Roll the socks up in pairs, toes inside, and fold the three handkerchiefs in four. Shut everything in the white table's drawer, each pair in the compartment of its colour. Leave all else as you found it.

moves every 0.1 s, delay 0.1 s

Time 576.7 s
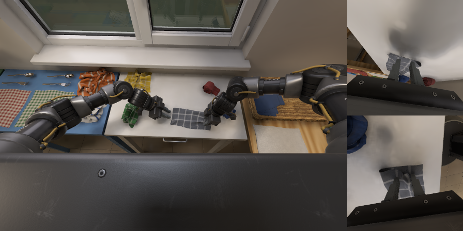C564 R543683331481598502490500400031e607583317 L493678339564577498503500600025e400609305 E500564

R500501497500500500511
R500502496
R500502496500500500505
R500502496
R500501496499500500506
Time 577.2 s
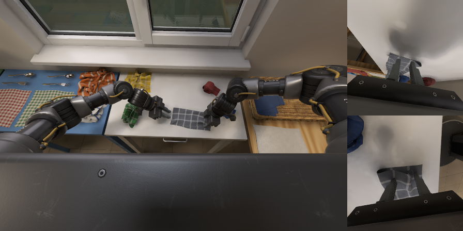C564 R542683329481598502490500400047e608583317 L493678339564577498503500600025e400609305 E500564

R500502496
R500502497500500500505
R500501496
R500501497
hold
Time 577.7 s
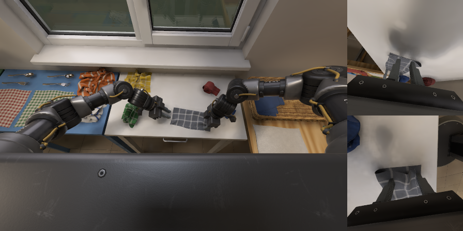C564 R542683328481598502491500400058e608583316 L493678339564577498503500600025e400609305 E500564

hold
R501490499500501500497
R503477499500501500490
R507465502500504502492
R513460504500508504494
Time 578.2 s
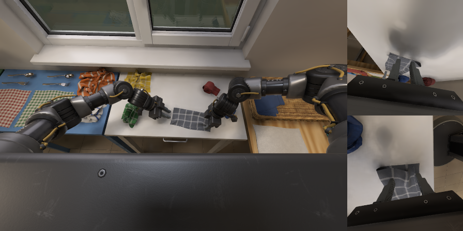C564 R542680327481598502490500401057e610581316 L493678339564577498503500600025e400609305 E500564

R521460508501510504500
R527464510501510504489e533473484
R532468510501511505500e536473478
R535471508501512505497e537477472
R537473507502512505500
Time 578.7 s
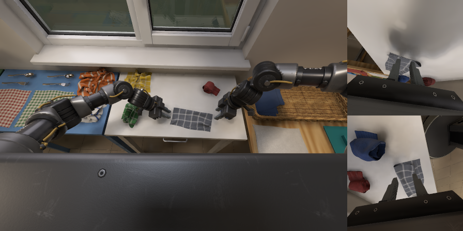C564 R552660331475597507475500403039e626567309 L493678339564577498503500600025e400609305 E500564

R539475506502512505496
R541478505502512505500
R542481505502512504500
R544484505502512504500
R542488504502511504496
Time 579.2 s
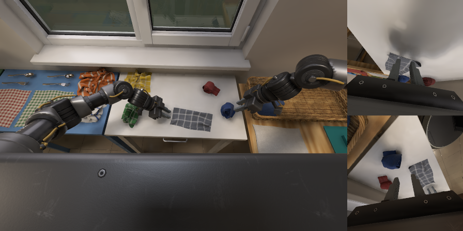C564 R576646335469593518452500413032e644559289 L493678339564577498503500600025e400609305 E500564

R535492502502509503500
R524495501501506502500
R512498500
R504499501
hold
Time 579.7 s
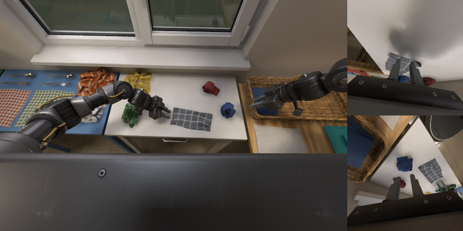C564 R591642336467591524440500420028e651556275 L492678339564577498503500600025e400609305 E500564

hold
L500498500500496501500
L501497500499491503500
R499500499 L501496501498487505500
L501496501498484505500
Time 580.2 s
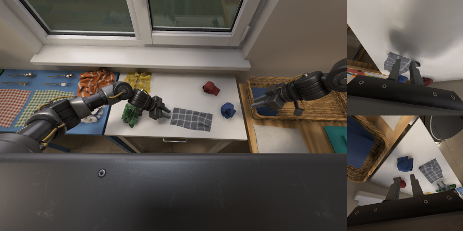C564 R592642336467591524440500420028e651556275 L493677339563578501497501600025e399610304 E500564

L501496501499483505500
L501497501499484506500
L502497501498484506500
L502498502498483506500
L501499501498483506500
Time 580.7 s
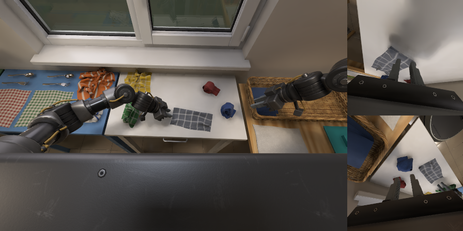C564 R591642336468591524440500420028e651556275 L493675339552584516467502595025e401612302 E500564

L501499501498483506500
L501499501498483506500
L501500501498483505497
L502501500498483504497
L503501500497483503497
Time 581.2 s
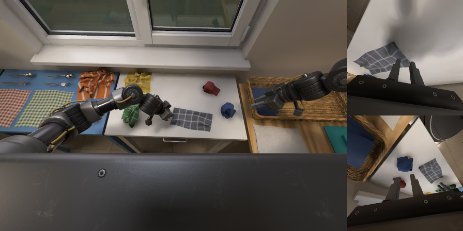C564 R591642336468591524440500420028e651556275 L494675340537589526442501581025e408615303 E500564

L502501501497483502497
L502502501496483502500
L503503500496483502500e522502503
L503503501497483503500
L503504501497483503500
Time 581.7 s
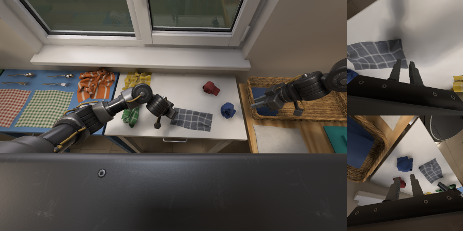C564 R591642336468591524440500420028e651556275 L495676340524592530419502559022e418617303 E500564

L504504500497483502500
R500500500 L504505500496482502500
L504505500496483502500
L503504500498487502500
L502503500499491502500
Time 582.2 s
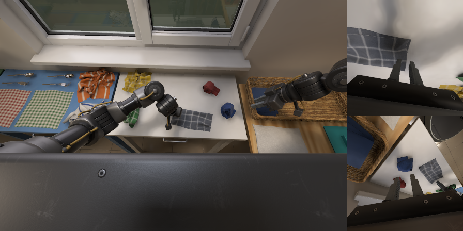C564 R592642336468591524440500420028e651556275 L497678341511595530405501530022e431619303 E500564

L501502500499495501500
hold
hold
hold
L502501501
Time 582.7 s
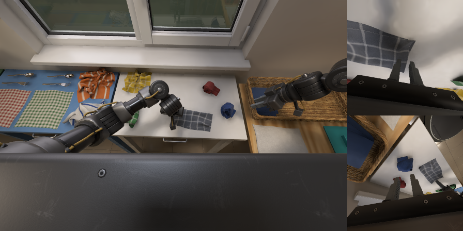C564 R591642336468591524440500420028e651556275 L498679341505596529402500518022e435619302 E500564

L505502501
L506504500
L505506500
L503506500
L502504500
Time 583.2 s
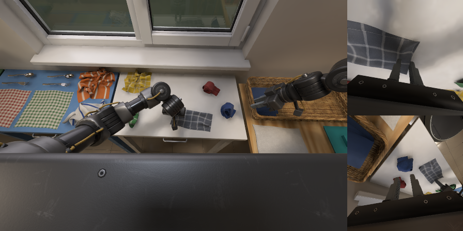C564 R591642336468591524440500420028e651556275 L500682341505596529402500518022e436619302 E500564

hold
L500501499
hold
hold
hold
L500501501
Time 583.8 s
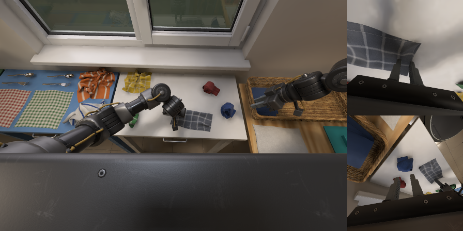C564 R591642336468591524440500420028e651556275 L500682341505596529402500519022e436619302 E500564

L500502501500501500495
hold
L500502500
hold
hold
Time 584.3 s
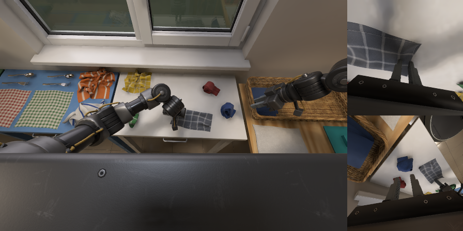C564 R591642336468591524440500420028e651556275 L501683341505596529402500519017e436619303 E500564

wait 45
L499502500500499500495
hold
hold
L500502500500500499497
hold
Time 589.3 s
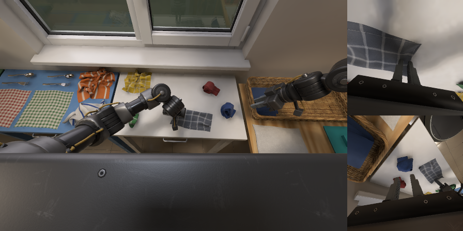C564 R591642336468591524440500420028e651556275 L500683341505596529402500519009e436619303 E500564

hold
L500502500500500500497
hold
L500502500500500500497
hold
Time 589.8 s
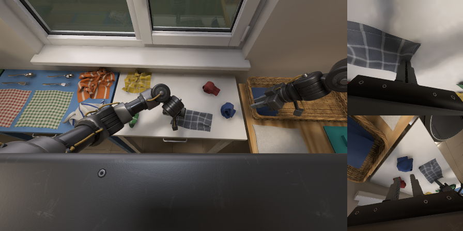C564 R591642336468591524440500420028e651556275 L501683341506595529402500519000e436619303 E500564

L499502500
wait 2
L499501500499500501500
L499500499498500501510
L500498499498500501506
L501496499497500501524
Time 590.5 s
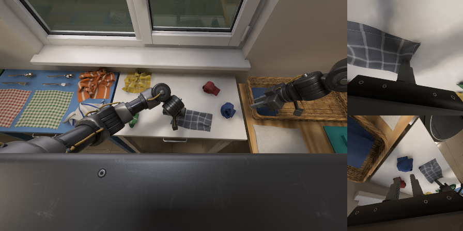C564 R591642336468591524440500420028e651556275 L500683341505596528402500519000e436619303 E500564

L502496499497500501500
L502497499497500500533
L503498499
L502499499
hold
